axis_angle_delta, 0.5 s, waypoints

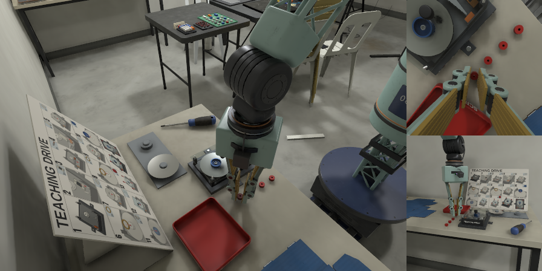R 910 -60 816, 0 0 -100, -58 81 0, 14. Base. Camera 1180 197 1360, -39 -62 -68, -84 55 -3

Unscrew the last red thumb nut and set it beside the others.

position: 0.0 0.0 -0.9; rotation: 0.20 -0.16 -0.97 2.0; gripper: 2.8
base: 0.0 0.0 0.0
